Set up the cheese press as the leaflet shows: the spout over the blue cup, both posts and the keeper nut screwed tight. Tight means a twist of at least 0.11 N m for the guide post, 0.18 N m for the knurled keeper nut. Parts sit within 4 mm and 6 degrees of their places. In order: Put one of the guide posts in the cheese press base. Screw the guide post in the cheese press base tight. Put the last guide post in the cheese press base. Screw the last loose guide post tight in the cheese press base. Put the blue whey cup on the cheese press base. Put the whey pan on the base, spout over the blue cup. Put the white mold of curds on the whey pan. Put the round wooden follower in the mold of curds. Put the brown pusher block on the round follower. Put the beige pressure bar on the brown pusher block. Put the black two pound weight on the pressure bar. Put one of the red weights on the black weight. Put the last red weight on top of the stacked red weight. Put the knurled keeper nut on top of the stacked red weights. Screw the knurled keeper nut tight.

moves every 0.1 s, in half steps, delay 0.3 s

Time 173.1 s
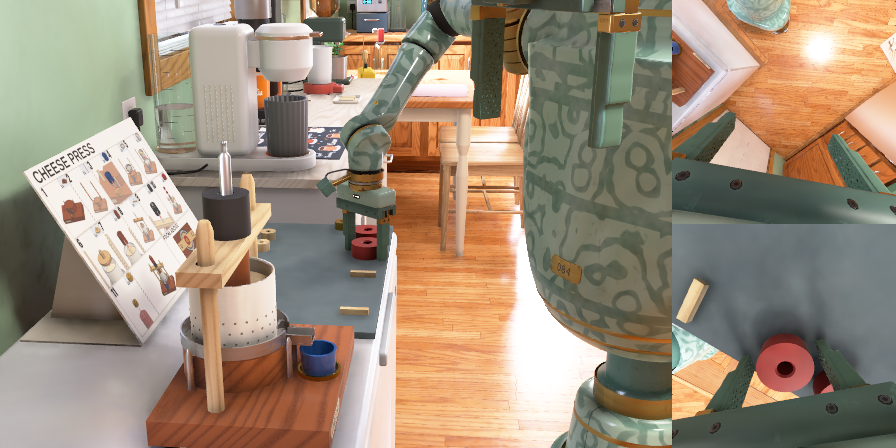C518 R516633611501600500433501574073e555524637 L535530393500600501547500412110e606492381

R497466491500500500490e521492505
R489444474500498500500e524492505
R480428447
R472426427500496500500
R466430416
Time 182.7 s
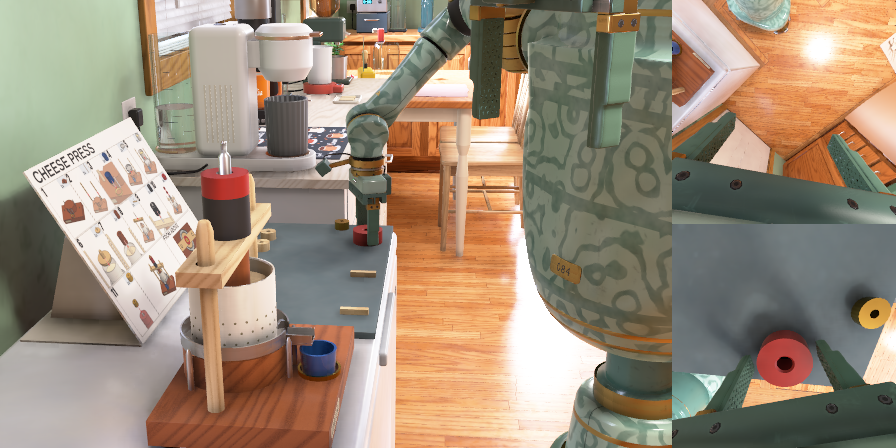C518 R517633631501600500479500598074e565523639 L535530393500600501547500412110e606492381

R500500500500500500460
R500500500500500500460
R500500500500500500460
R500500500500500500490
R500496500500500500490
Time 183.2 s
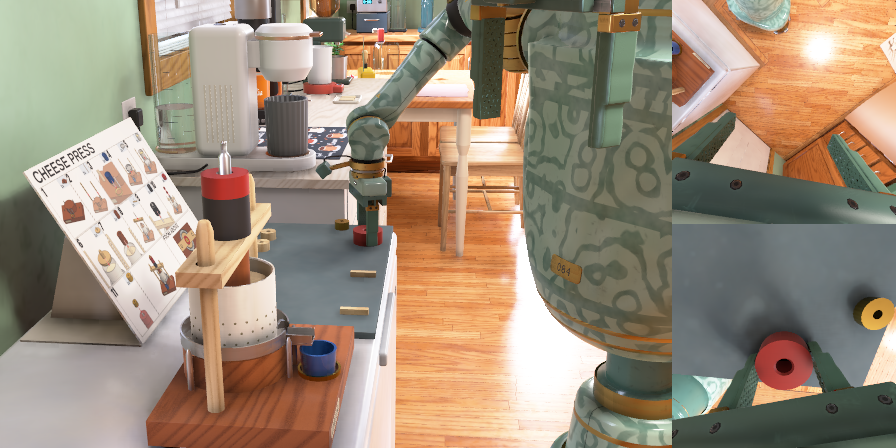C518 R517633631500600500479500598057e565524639 L535530393500600501547500412110e606492381

R499476493500500500490
R493454481500498500500
R485438456500496500500e517488500
R477430430500494500500e504494499
R469432413500494500500e490498498
R466436407500494500500
R465440406500494500500
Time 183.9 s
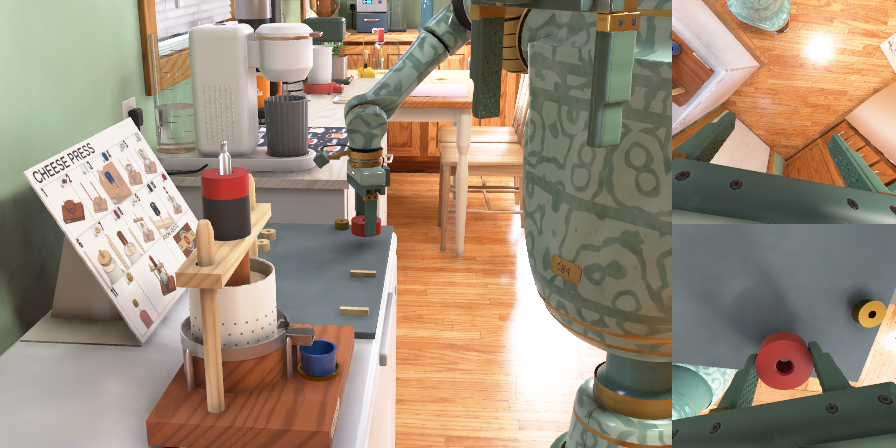C518 R516625626500600500477500597057e567522639 L535530393500600501547500412110e606492381

R468440406500494500500
R468440406500494500500
R468440406500494500500
R468440406497494500500
R468440406497494500500
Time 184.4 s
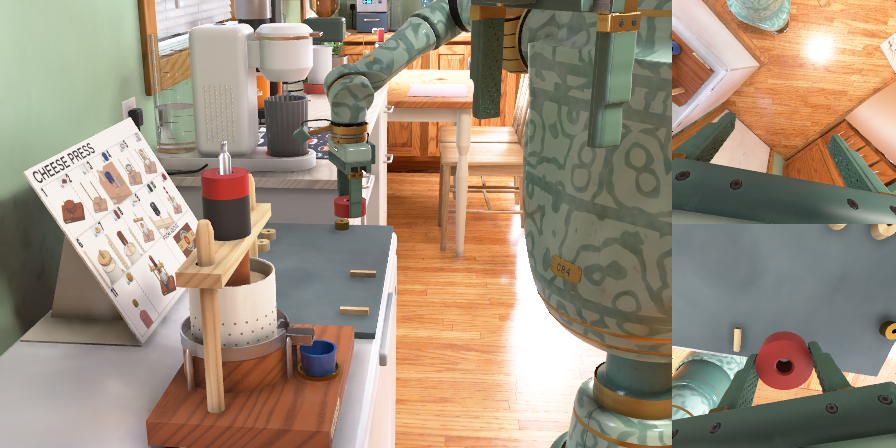C518 R507609603501600500472500596057e561522638 L535530393500600501547500412110e606492381

R468440406500494500500
R468440406500494500500
R468438406500494500500
R468440406500494500500
R468440406499494501500e415502441
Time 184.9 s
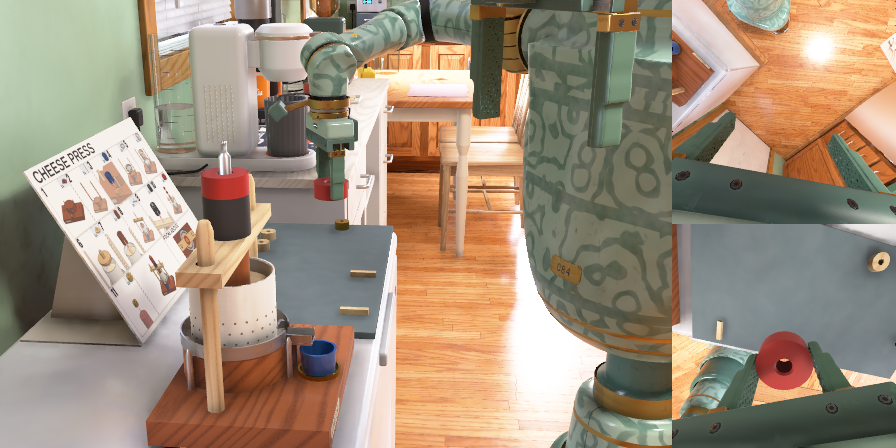C518 R498594578501600500467500594057e543526633 L535530393500600500547500412110e606492381

R469440408499492501500
R469438408499492501500
R469440408500494500500
R469438408500494500500
R469438408500494500500
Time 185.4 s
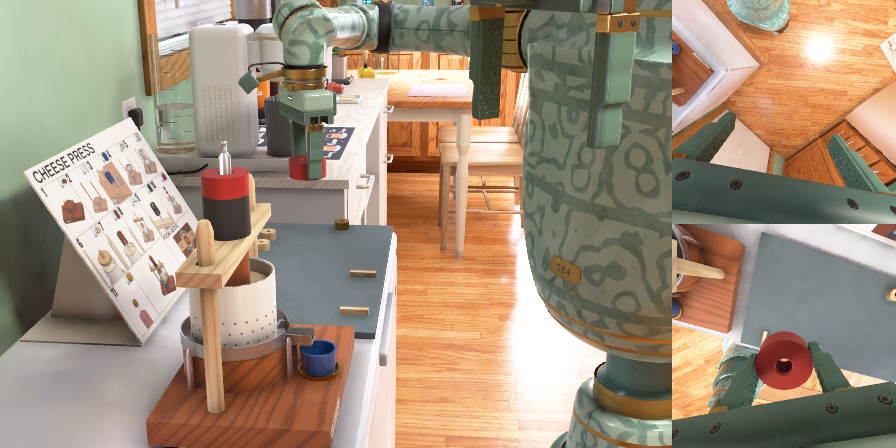C518 R489578554500600501461500592057e520529618 L535530393500600500547500412110e606492381

R469438408499494501500
R469440408499494501500
R469440408499494501500
R469440408499494501500
R468440406499492501500
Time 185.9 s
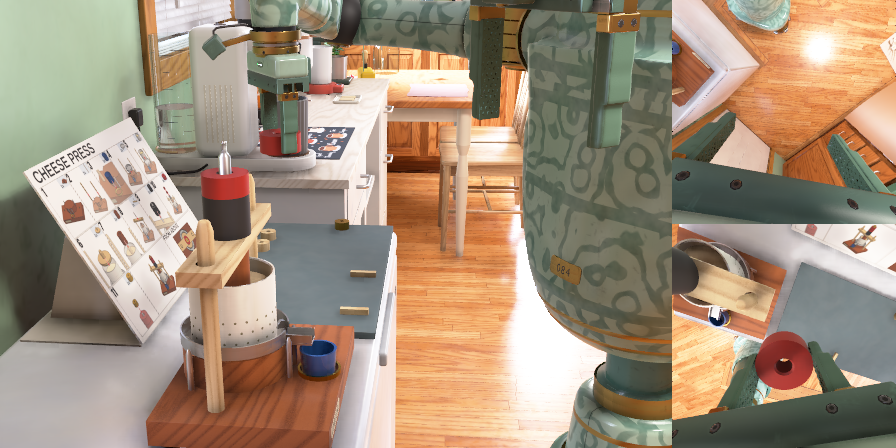C518 R480563529501600501456499590057e503523595 L535530393500600500547500412110e606492381

R469444408500490500500
R468456406499490501500
R470474412499494501500
R478502437499496501500
R488522467
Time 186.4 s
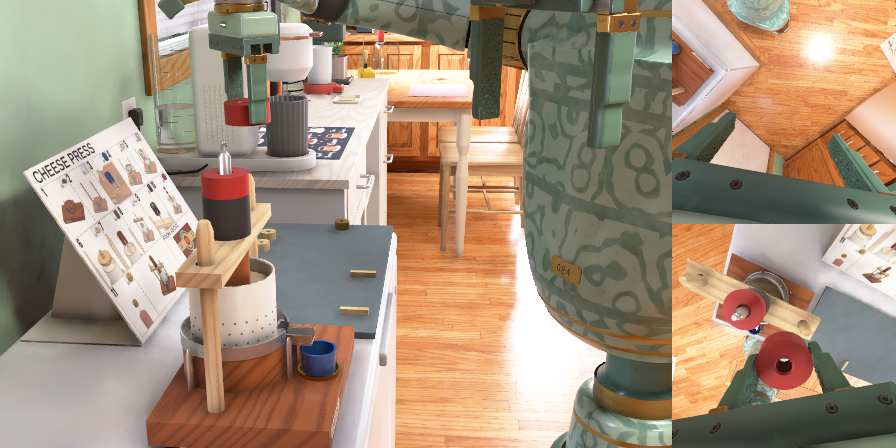C518 R471548505501600501450500587057e497511569 L535530393500600500547500412110e606492381

R494522491499498501500
hold
hold
R503496500
hold
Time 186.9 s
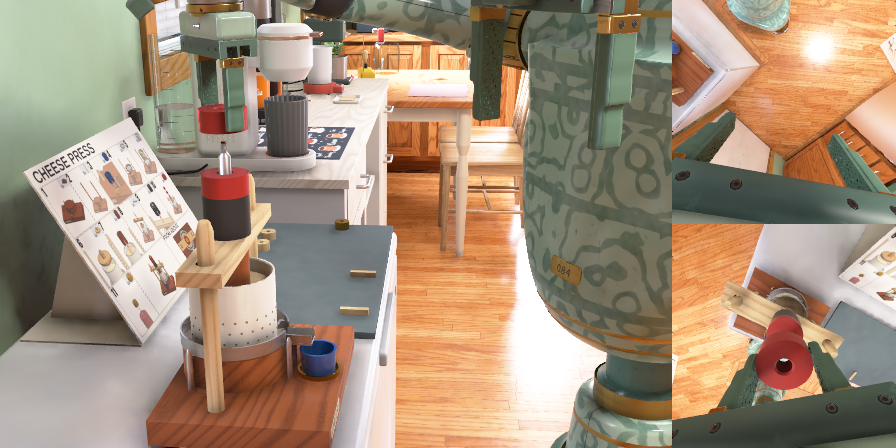C518 R466549490501600501447500585057e498510553 L535530393501600501547500412110e606492381

hold
hold
R503496503
hold
hold
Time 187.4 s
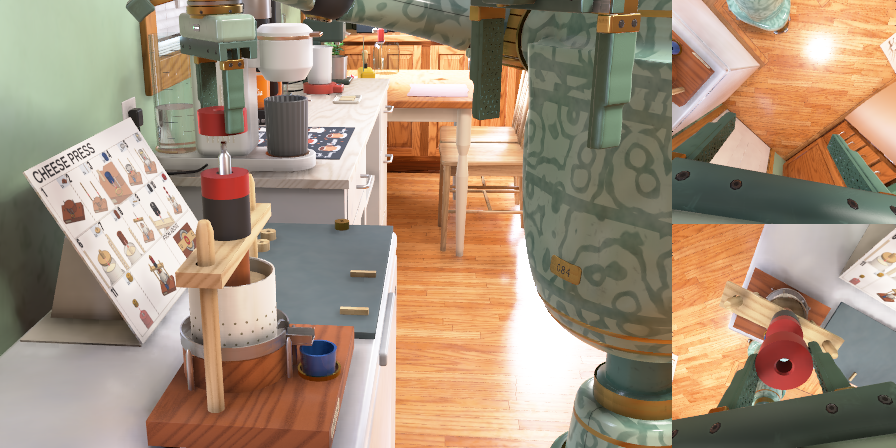C518 R466549490500600501447500585057e497510553 L535530393500600501547500412110e606492381

hold
R500510500
R500524500500500503500
R500538500
R501542501
R500542503
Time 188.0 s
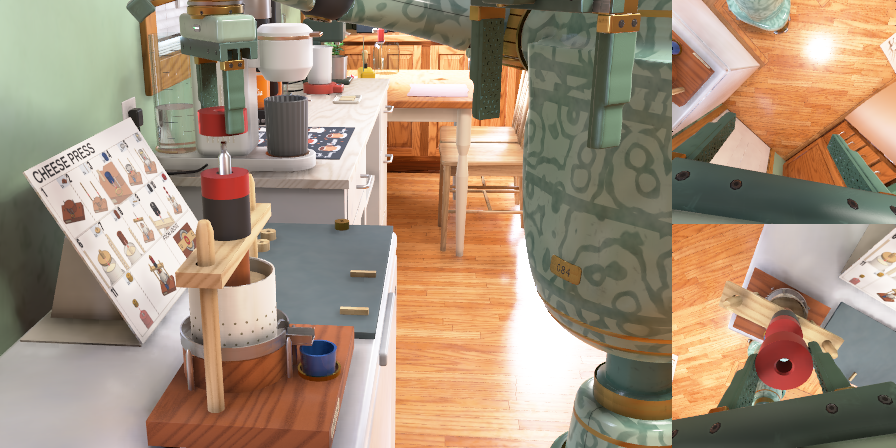C518 R466550491500600501447500585057e497510553 L535530393500600501547500412110e606492381

R501534501
R503518500
R503502500
hold
hold
